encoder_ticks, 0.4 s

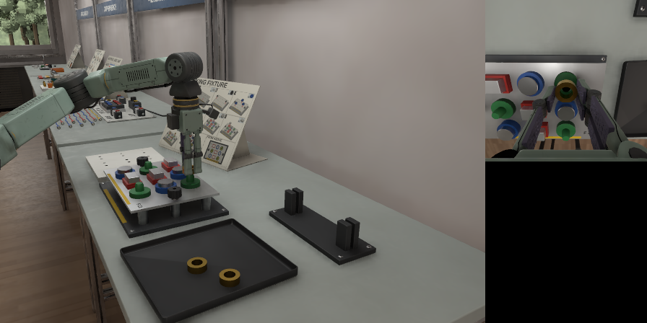R joints -33 107 77 98 71 100 -58, 692 -157 973, 0 0 -100, -18 -98 0, 36. Torso joints 615. Base. Camera 179 -1015 1305, 59 74 -31, 78 -63 0
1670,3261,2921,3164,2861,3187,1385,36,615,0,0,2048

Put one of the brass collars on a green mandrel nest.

1670,3254,2929,3169,2869,3179,1383,26,615,0,0,2048
